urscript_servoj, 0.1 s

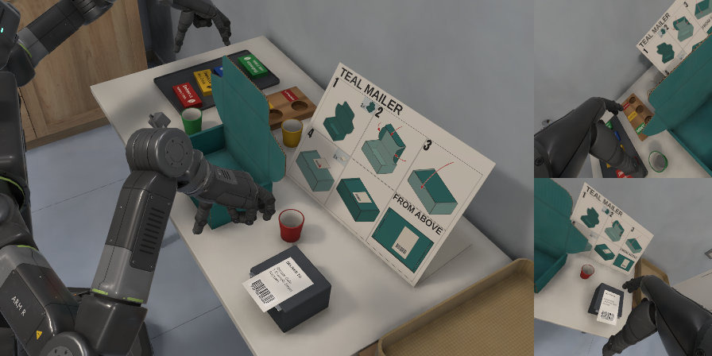R joints 103 73 -53 121 -97 98 -136, 440 -321 250, 0 0 -100, 100 0 0, 96, tips 15 -12 123, 24 105 124, 6 106 125, -10 40 67, -21 39 60. L joints 108 43 -60 104 71 -103 53, 532 194 276, 0 0 -100, -100 0 0, 96, tips 15 12 123, 23 -106 124, 6 -106 125, -10 -40 67, -21 -39 60. Torso joints 173. Base. Camera 266 -939 974, 25 67 -70, 94 -34 1
servoj([1.7894, 1.2660, -0.9334, 2.1038, -1.6927, 1.7036, -2.3677]) # right
rq_move(0) # right
set_thumb([0.015, -0.012, 0.123]) # right
set_index([0.024, 0.105, 0.124]) # right
set_middle([0.006, 0.106, 0.125]) # right
set_ring([-0.010, 0.040, 0.067]) # right
set_little([-0.021, 0.039, 0.060]) # right
servoj([1.8786, 0.7506, -1.0416, 1.8098, 1.2407, -1.8036, 0.9220]) # left
rq_move(0) # left
set_thumb([0.015, 0.012, 0.123]) # left
set_index([0.023, -0.106, 0.124]) # left
set_middle([0.006, -0.106, 0.125]) # left
set_ring([-0.010, -0.040, 0.067]) # left
set_little([-0.021, -0.039, 0.060]) # left
set_torso([0.173])
set_base([0.000, 0.000, 0.0000])

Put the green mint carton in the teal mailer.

servoj([1.7895, 1.2646, -0.9336, 2.1035, -1.6932, 1.7044, -2.3671]) # right
set_middle([0.005, 0.106, 0.125]) # right
set_ring([-0.010, 0.040, 0.066]) # right
servoj([1.8502, 0.7791, -1.0467, 1.7827, 1.2179, -1.7659, 0.8763]) # left
rq_move(17) # left
set_thumb([0.015, 0.005, 0.124]) # left
set_index([0.023, -0.095, 0.125]) # left
set_middle([0.006, -0.098, 0.125]) # left
set_ring([-0.010, -0.040, 0.066]) # left
set_base([0.000, 0.000, -0.0003])
